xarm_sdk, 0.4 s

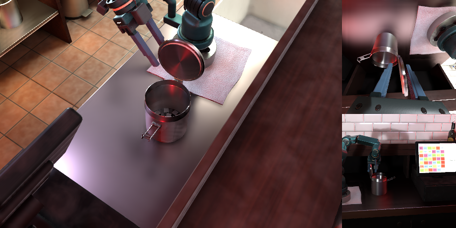R 226 20 200, -8 56 -82, -99 1 11, 36. Camera 680 324 766, -48 -28 -83, -54 84 3
arm.set_servo_cartesian([226.1, 19.7, 200.4, 172.4, 33.7, -95.1])
arm.set_gripper_position(388)

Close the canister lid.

arm.set_servo_cartesian([261.3, 29.0, 187.2, 155.1, 24.0, -126.5])
